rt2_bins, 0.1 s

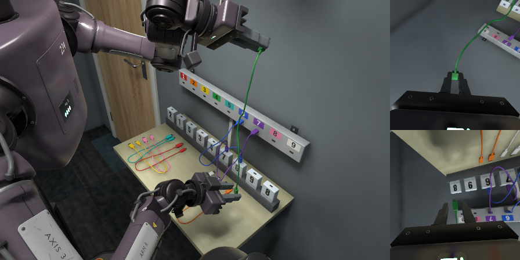R 510 -30 153, 85 29 -44, -31 95 3, 32. L 539 21 572, 90 10 -43, -36 72 -59, 15. Base. Camera 351 -517 796, 8 77 -63, 99 -10 0

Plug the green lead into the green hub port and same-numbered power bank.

0 130 129 129 127 130 126 181 128 128 128 128 128 128 254 128 128 128
